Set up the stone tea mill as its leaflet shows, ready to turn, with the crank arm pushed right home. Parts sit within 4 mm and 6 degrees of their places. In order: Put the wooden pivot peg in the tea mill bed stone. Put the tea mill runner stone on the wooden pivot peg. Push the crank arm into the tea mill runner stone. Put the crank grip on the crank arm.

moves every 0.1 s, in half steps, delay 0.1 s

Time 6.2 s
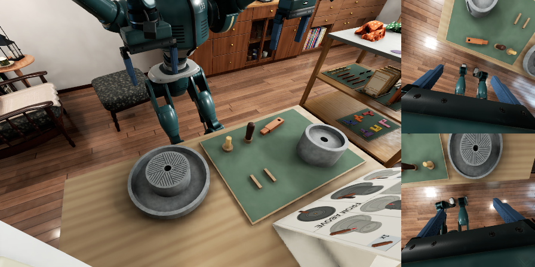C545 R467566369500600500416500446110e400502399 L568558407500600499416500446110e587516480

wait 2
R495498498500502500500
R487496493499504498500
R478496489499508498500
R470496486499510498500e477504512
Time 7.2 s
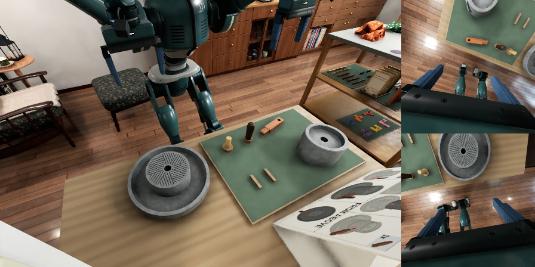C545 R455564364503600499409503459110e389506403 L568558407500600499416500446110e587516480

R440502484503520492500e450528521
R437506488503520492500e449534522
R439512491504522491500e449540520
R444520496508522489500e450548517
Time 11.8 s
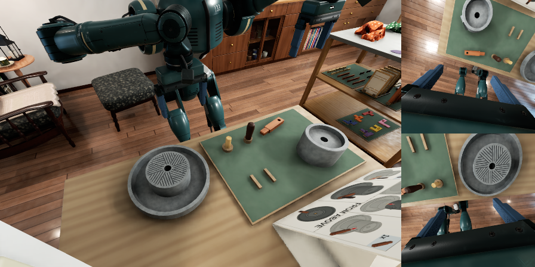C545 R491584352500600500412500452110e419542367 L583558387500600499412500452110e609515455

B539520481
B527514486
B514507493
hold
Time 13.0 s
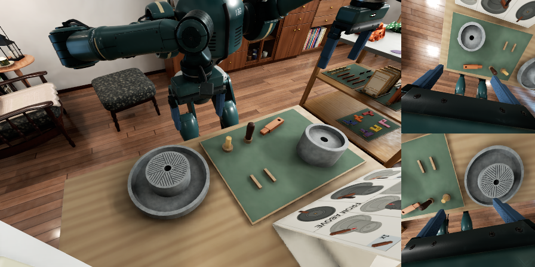C545 R498584343500600500410500456106e426542362 L593558372500600499410500457110e620515442

R542544528500500500460
R559562539500500500460
R567572546500500500466
R570572547
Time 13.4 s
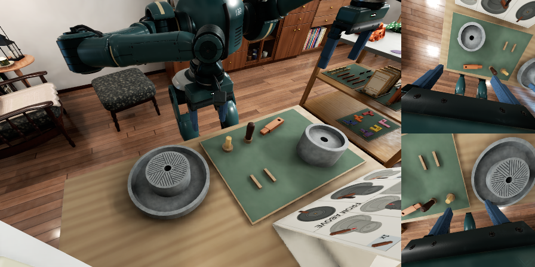C545 R509595350500600500410500456066e436546358 L593558372500600499410500457110e620515442

R568570548
R564566545e566520484
R549552533
R531534520
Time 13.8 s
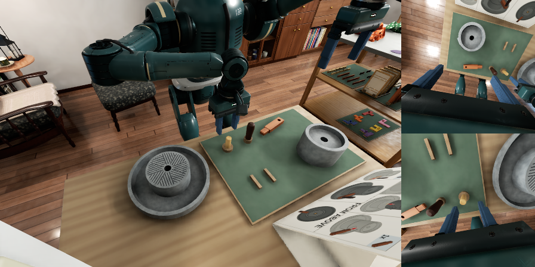C545 R521609358499600500410499456045e446549354 L593558372500600499410500457110e620516442

R514516510
hold
hold
hold
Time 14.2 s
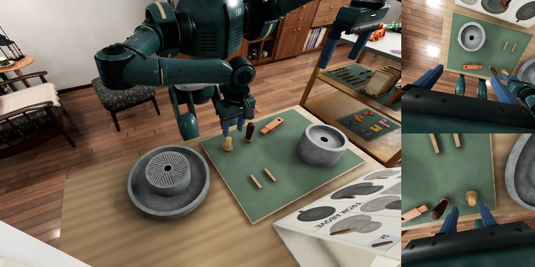C545 R526613361500600500410500456045e451551354 L593558372500600499410500457110e620516442

hold
R495512496
R490526494
R487542493
R489552497502502499500
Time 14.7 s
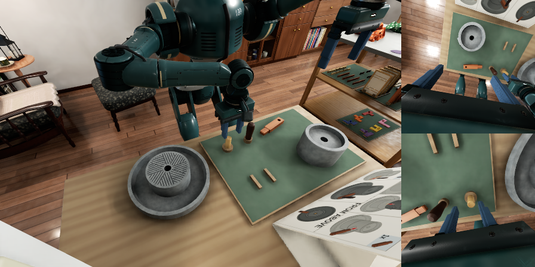C545 R524617360500600500410500456045e449554354 L593558372500600499410500457110e620516442

R492546497
R497530499500500500500
R500512500
hold
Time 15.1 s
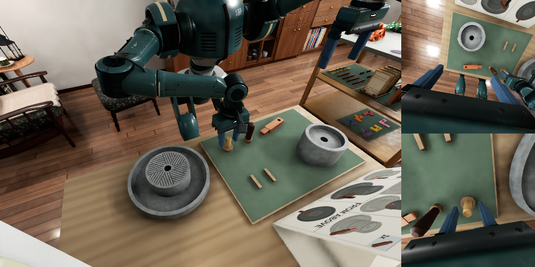C545 R523625360500600500410500457045e449557354 L593558372500600499410500457110e620516442

R500500500
R500500500500500500460
R500500500500500500460
R500500500500500500460
R500500500500500500464
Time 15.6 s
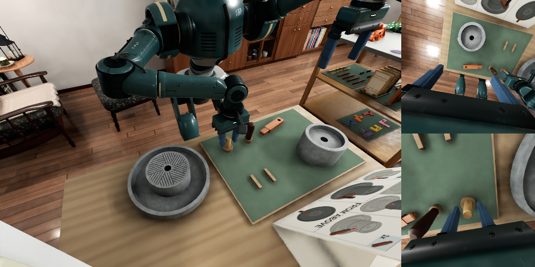C545 R523625360500600500410500457031e449557354 L593558372500600499410500457110e620516442

hold
hold
hold
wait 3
R500486500
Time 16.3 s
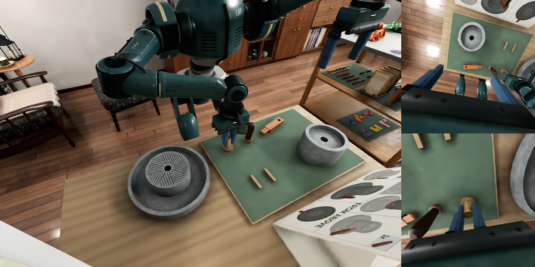C545 R523625360500600500410500457018e449557354 L593558372500600499410500457110e620516442

R497470499
R486452491
R472442481
R450446465
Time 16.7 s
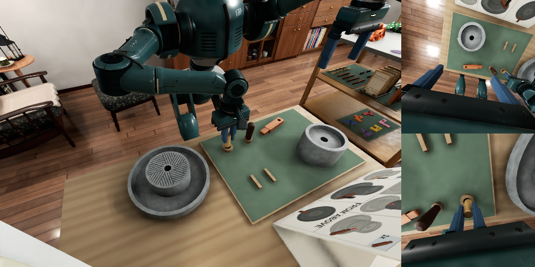C545 R521618359500600500410500457018e445553355 L593558372500600499410500457110e620516442

R433456454
R423464448e429484524
R420470447e431486527
R419474445498500501500e434490530
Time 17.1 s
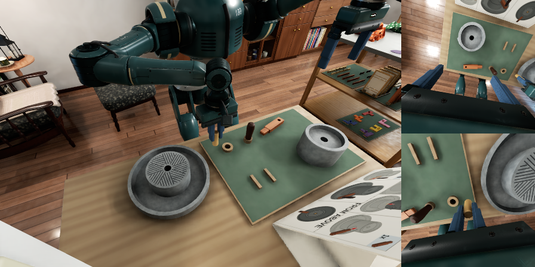C545 R506608349500600501410501457018e430550360 L593558372500600499410500457110e620515442

R419478445e441492531
R418484446
R418492446
R421498444
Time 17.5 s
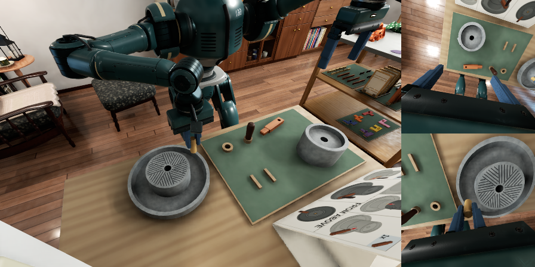C545 R489604337500600500410500457018e417549366 L593558372500600499410500457110e620516442

R427500450
R445500463
R465500476498500501500
R485500488
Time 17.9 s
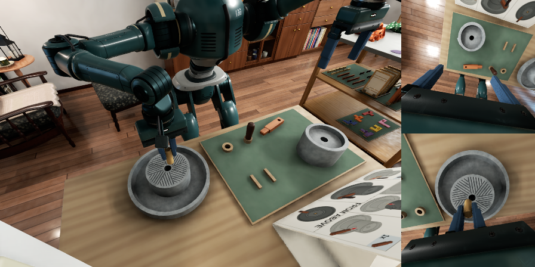C545 R475604328500600500410500457018e412551370 L593558372500600499410500457110e620516442

hold
hold
hold
hold
R500504500
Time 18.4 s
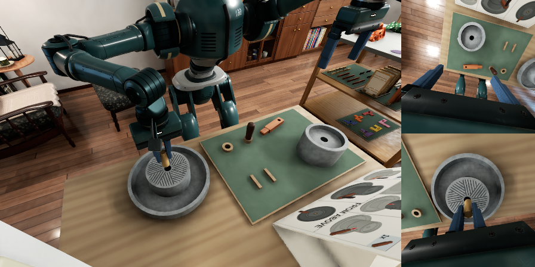C545 R474604327500600500410500457018e412551370 L593558372500600499410500457110e620516442

R501508502
R501510502
R501510502
R501510502
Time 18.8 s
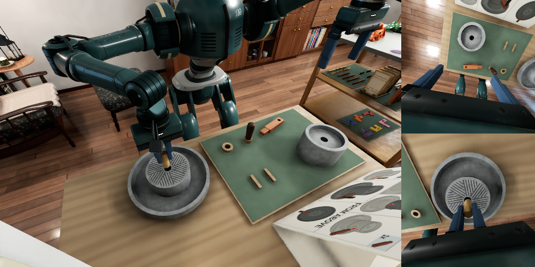C545 R474606328500600500410500457018e412551370 L593558372500600499410500457110e620516442

R501510502
R501510502
R501508502
R501506502
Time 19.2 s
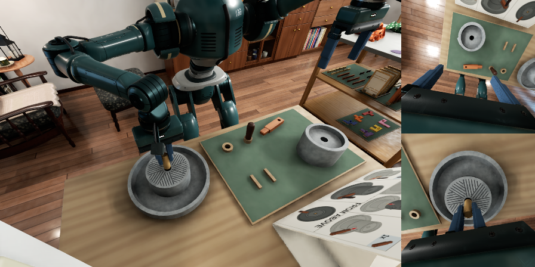C545 R474608328500600500410500457018e412552370 L593558372500600499410500457110e620516442

R500506500
R500506500
R500506500
R500508500
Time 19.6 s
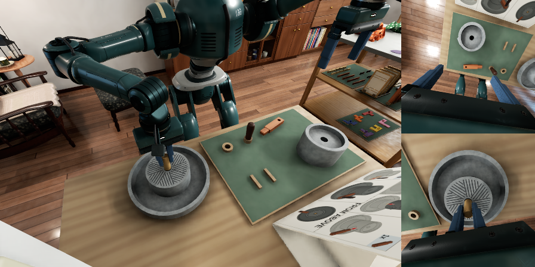C545 R474609328500600500410500457018e412552370 L593558372500600499410500457110e620516442

R500512500
R500516500
R501512502
R501510502
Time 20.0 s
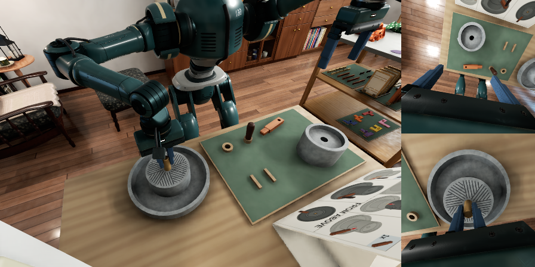C545 R474612328500600499410500457018e412553370 L593558372500600499410500457110e620516442

R498510501
R498512501
R498510501
R498510501
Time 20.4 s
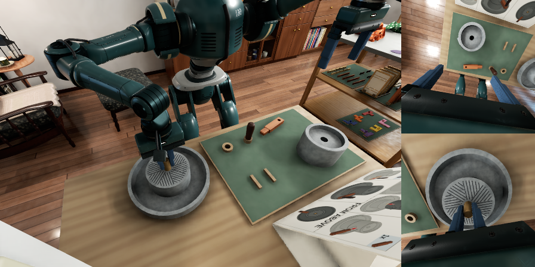C545 R474614328500600500410500456018e412553370 L593558372500600499410500457110e620516442

R501510502
R501510502
R498508501
R498506501
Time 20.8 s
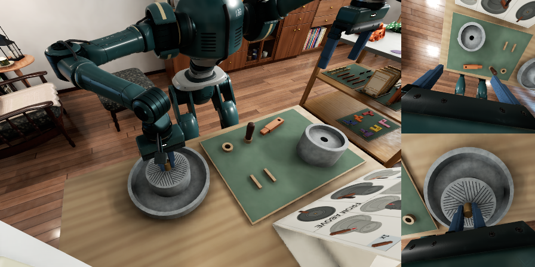C545 R474616328500600500410500456018e412554370 L593558372500600499410500457110e620516442

R498504501
R498504501
hold
hold
R500500500500500500500
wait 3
R500500500500500500528
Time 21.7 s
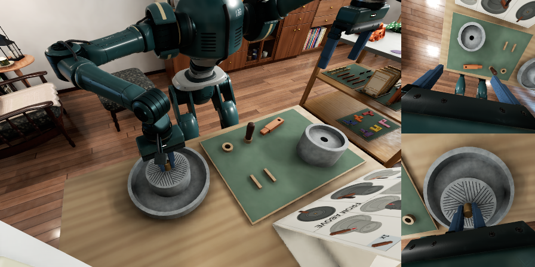C545 R474616328500600500410500456018e412554370 L593558372500600499410500457110e620516442

hold
hold
hold
hold
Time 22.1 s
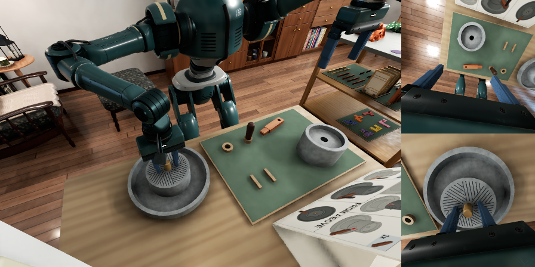C545 R474616328500600500410500456046e412554370 L593558372500600499410500457110e620516442

hold
R500494500 L500502500500500500460
R498480501 L502504499500500500460
R501464502 L505510497500502500460
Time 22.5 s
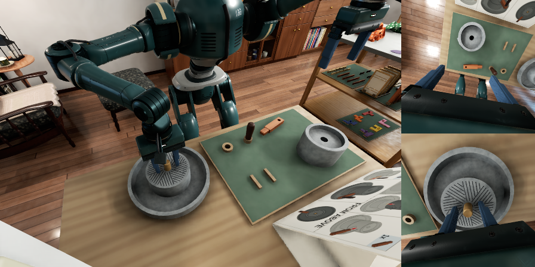C545 R474614328500600500410500456046e412553370 L593558372500600499410500457095e620516442

R509452504 L511520494500504500460
R527454508500502500489 L514528493500504500460
R559474514502504499500 L520536490500506500460
R587492520503508501500 L523542488501508502468
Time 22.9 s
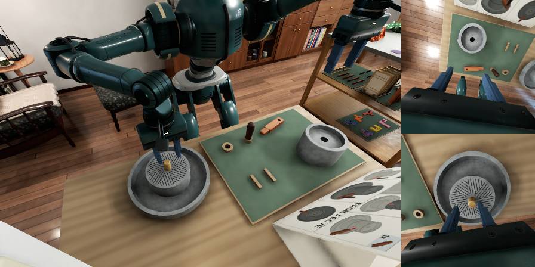C545 R481605330501600500409501458035e415551368 L596564371500600499408500460059e621519442

R602502523503508501500 L526546484499508503500
R608502525502508499500e574492459 L526548484498508501500
R608500525501508497500e578492464 L525548487500508500500
R608500525499508498500e584494467 L525548487500508500500
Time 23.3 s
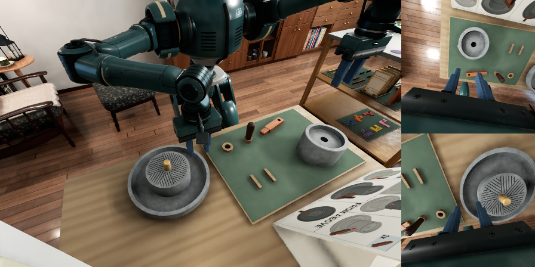C545 R503605335501600501407501464035e432550359 L601574367499600499406499466036e624524440

R609502527500508500500e593494472 L527550486500508500500
R610500524502508499500 L526546484498508501500
R608502525501508497500 L527548486498508501500
R608502525501510497500 L527546486500508500500
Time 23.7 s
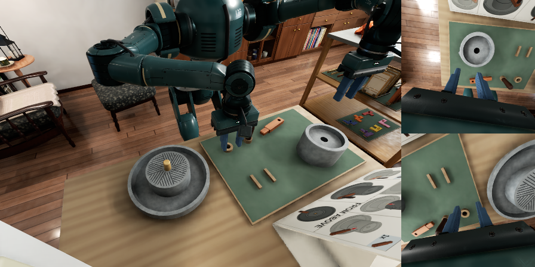C545 R527606340501600501405501470035e452549354 L607585364498600499404498472036e625530439

R609502527501510497500 L524548485500508500500
R609502527499508498500 L524548485500510500500
R608502525500508500500 L527548486500508500500e499520489
R608500525502508499500 L525548487501508502500e498522488
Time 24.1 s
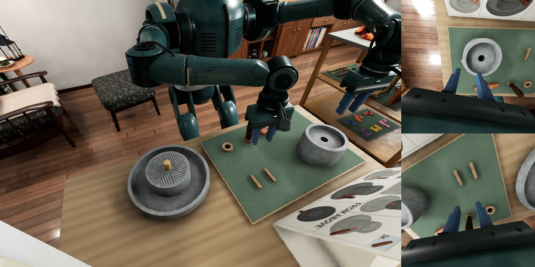C545 R550606345501600501403501476035e475550354 L612595361498600500402498478036e625536436

R608502525501508497500 L524544485498508501500e498520488
R608502525499508498500 L522542486498508501500e499524489
R605502524499508498500 L517532489500506500500
R594502521499506498500 L512526494500504500500
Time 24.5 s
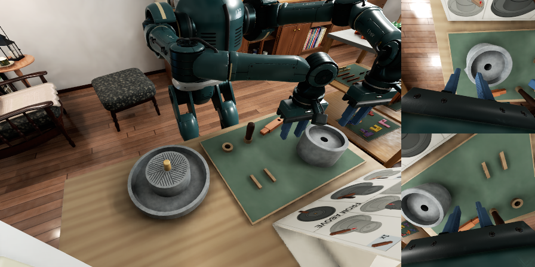C545 R574606351502600501402502482035e498551363 L617604358497600500401497483036e625541434

R566502515499504498500 L509516495
R540500508499504498500 L505508497500502500500
L501502497
R504500498
